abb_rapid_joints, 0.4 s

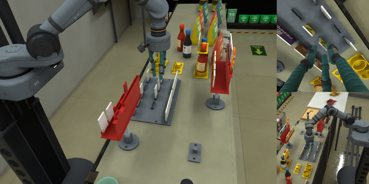R joints -9 -28 50 82 -15 57 -68, 561 292 96, -1 -1 -100, -100 -1 1, 32. Torso joints 859. Base. Camera 763 -552 649, -28 75 -60, 95 29 -9
MoveAbsJ [-9.4,-28.1,49.8,81.8,-15.2,57.3,-68.1], vmax, fine, tool0;
g_MoveTo 32.4;
Set_torso [858.6];
Set_base [0.0,0.0,0.0];

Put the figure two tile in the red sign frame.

MoveAbsJ [-8.7,-28.6,50.9,82.7,-14.2,54.4,-67.5], vmax, fine, tool0;
Set_base [0.0,-0.3,0.0];
